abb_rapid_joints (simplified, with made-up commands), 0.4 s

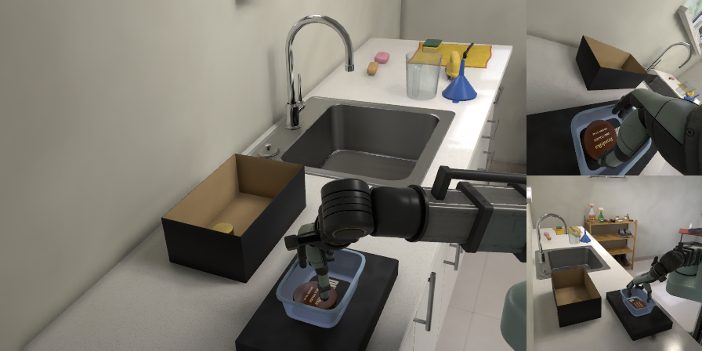R joints -81 104 70 61 -37 -98 79, 238 518 102, 0 0 -100, 100 -8 0, 76, tips 15 1 124, 24 92 125, 6 93 125, -10 40 66. Torso joints 579. Camera -464 793 728, 84 -23 -49, -31 -95 -7
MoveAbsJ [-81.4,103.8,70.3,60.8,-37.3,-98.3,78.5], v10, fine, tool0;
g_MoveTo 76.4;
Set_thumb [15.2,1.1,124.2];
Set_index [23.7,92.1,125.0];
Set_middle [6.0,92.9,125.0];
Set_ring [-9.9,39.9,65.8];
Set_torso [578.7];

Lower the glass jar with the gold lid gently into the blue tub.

MoveAbsJ [-73.5,107.2,98.5,89.2,-35.9,-95.7,69.1], v300, fine, tool0;
g_MoveTo 59.0;
Set_thumb [14.9,9.0,124.2];
Set_index [23.7,83.6,125.0];
Set_middle [6.0,84.8,125.0];
Set_ring [-9.9,39.9,65.9];
